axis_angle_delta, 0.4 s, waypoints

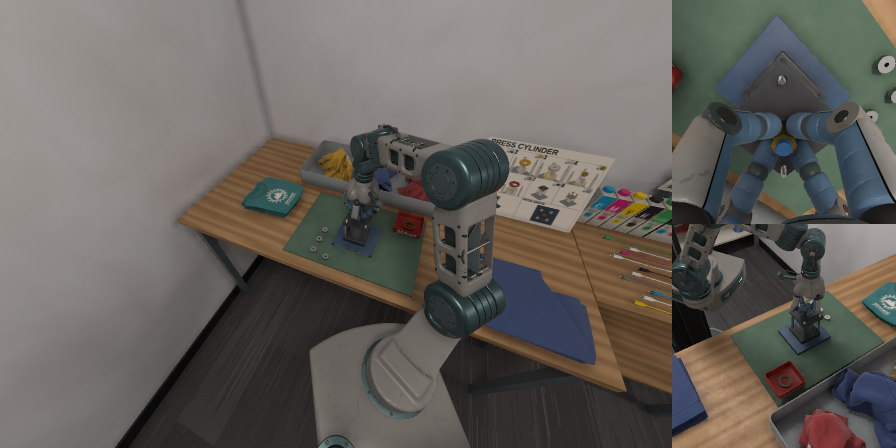R 533 -29 152, 0 0 -100, 55 83 0, 15, tips 0 -16 156, 16 0 156, 0 18 157, -18 0 157. Base. Camera 16 149 734, 64 -12 -76, -18 -98 0

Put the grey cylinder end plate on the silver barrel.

position: 0.0 0.0 -0.1; rotation: 0.30 -0.92 -0.24 0.1; gripper: 0.0; thumb: 0.0 1.2 -0.6; index: -1.6 0.1 -0.9; middle: 0.0 -2.1 -1.2; ring: 2.0 0.1 -1.1
base: 0.0 0.0 0.0
